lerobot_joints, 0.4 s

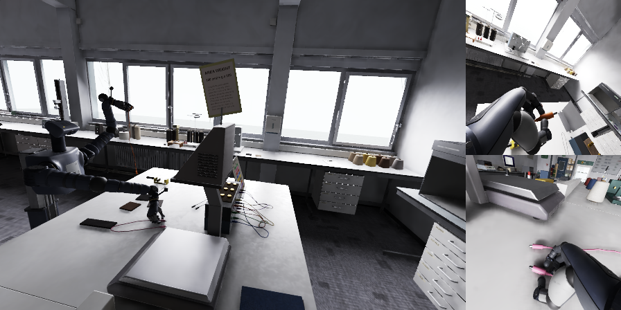R joints 84 5 -114 33 -118 81 -32, 756 -243 -4, 46 -9 -88, -19 -98 0, 11, tips 18 28 106, 17 66 107, 6 43 74, -10 40 66, -22 39 60. L joints 148 57 -64 89 -107 113 -69, 389 374 673, 82 -43 -38, -42 -90 10, 2, tips 18 -34 106, 19 -56 108, 7 -45 63, -10 -43 56, -22 -42 51. Torso joints 721. Base. Camera 1027 -1394 761, 13 96 -25, 99 -12 7
{"right_j1.pos": 84.3, "right_j2.pos": 4.8, "right_j3.pos": -113.9, "right_j4.pos": 32.5, "right_j5.pos": -117.8, "right_j6.pos": 81.2, "right_j7.pos": -32.3, "right_grip.pos": 11, "right_thumb_x.pos": 17.8, "right_thumb_y.pos": 28.3, "right_thumb_z.pos": 105.8, "right_index_x.pos": 17.5, "right_index_y.pos": 65.5, "right_index_z.pos": 107.3, "right_middle_x.pos": 6.4, "right_middle_y.pos": 43.1, "right_middle_z.pos": 74.3, "right_ring_x.pos": -9.8, "right_ring_y.pos": 40.5, "right_ring_z.pos": 66.3, "right_little_x.pos": -21.5, "right_little_y.pos": 39.1, "right_little_z.pos": 59.6, "left_j1.pos": 148.1, "left_j2.pos": 57.0, "left_j3.pos": -63.5, "left_j4.pos": 88.7, "left_j5.pos": -107.1, "left_j6.pos": 113.0, "left_j7.pos": -68.7, "left_grip.pos": 2, "left_thumb_x.pos": 18.1, "left_thumb_y.pos": -33.8, "left_thumb_z.pos": 106.4, "left_index_x.pos": 18.9, "left_index_y.pos": -56.4, "left_index_z.pos": 108.0, "left_middle_x.pos": 6.7, "left_middle_y.pos": -44.9, "left_middle_z.pos": 63.2, "left_ring_x.pos": -9.7, "left_ring_y.pos": -43.2, "left_ring_z.pos": 56.2, "left_little_x.pos": -21.5, "left_little_y.pos": -41.7, "left_little_z.pos": 51.3, "t1.pos": 720.6, "forward.pos": 0.0, "left.pos": 0.0, "turn_left.pos": 0.0}

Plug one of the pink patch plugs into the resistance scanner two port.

{"right_j1.pos": 84.1, "right_j2.pos": 4.6, "right_j3.pos": -113.9, "right_j4.pos": 32.0, "right_j5.pos": -117.8, "right_j6.pos": 81.1, "right_j7.pos": -32.5, "right_grip.pos": 6, "right_thumb_x.pos": 17.7, "right_thumb_y.pos": 33.4, "right_thumb_z.pos": 106.2, "right_index_x.pos": 18.4, "right_index_y.pos": 60.6, "right_index_z.pos": 107.6, "right_middle_x.pos": 6.3, "right_middle_y.pos": 43.1, "right_middle_z.pos": 74.4, "right_ring_x.pos": -9.9, "right_ring_y.pos": 40.7, "right_ring_z.pos": 65.8, "right_little_x.pos": -21.4, "right_little_y.pos": 38.6, "right_little_z.pos": 59.5, "left_j1.pos": 148.0, "left_j2.pos": 56.9, "left_j3.pos": -63.6, "left_j4.pos": 88.6, "left_j5.pos": -107.1, "left_j6.pos": 113.0, "left_j7.pos": -68.8, "left_grip.pos": 0, "left_thumb_x.pos": 18.8, "left_thumb_y.pos": -38.4, "left_thumb_z.pos": 104.1, "left_index_x.pos": 19.4, "left_index_y.pos": -51.4, "left_index_z.pos": 105.3, "left_middle_x.pos": 6.7, "left_middle_y.pos": -44.9, "left_middle_z.pos": 63.3, "left_ring_x.pos": -9.8, "left_ring_y.pos": -43.3, "left_ring_z.pos": 56.0, "left_little_x.pos": -21.2, "left_little_y.pos": -41.7, "left_little_z.pos": 51.5, "t1.pos": 720.5, "forward.pos": 0.0, "left.pos": 0.0, "turn_left.pos": 0.0}
